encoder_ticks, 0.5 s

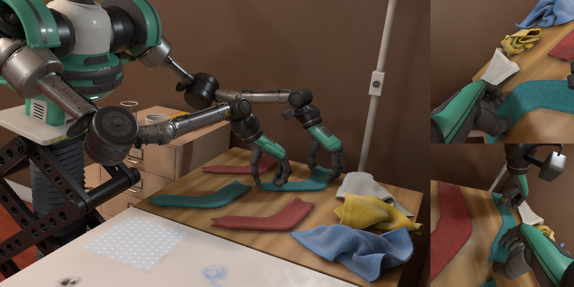R joints 63 -1 -70 75 28 -65 35, 525 177 200, 1 -1 -100, 81 58 1, 36, tips 15 22 124, 21 73 126, 4 73 125, -12 73 122, -28 75 109. L joints 44 35 -20 76 44 -64 -6, 643 315 197, 0 0 -100, -97 24 0, 36, tips 15 -22 124, 21 -72 125, 4 -73 125, -12 -73 122, -27 -75 109. Torso joints 200. Base. Camera 832 -882 670, -38 87 -33, 90 42 7
2765,2037,1247,2906,2364,1304,2442,36,15,22,124,21,73,126,4,73,125,-12,73,122,-28,75,109,2544,2447,1819,2917,2551,1324,1977,36,15,-22,124,21,-72,125,4,-73,125,-12,-73,122,-27,-75,109,200,0,0,2048

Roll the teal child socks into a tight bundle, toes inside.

2762,2035,1245,2898,2362,1311,2441,36,15,21,124,21,73,126,4,73,125,-12,73,122,-27,75,109,2541,2446,1818,2912,2551,1331,1973,36,15,-21,125,21,-72,126,4,-72,125,-12,-72,122,-27,-75,109,200,0,0,2048
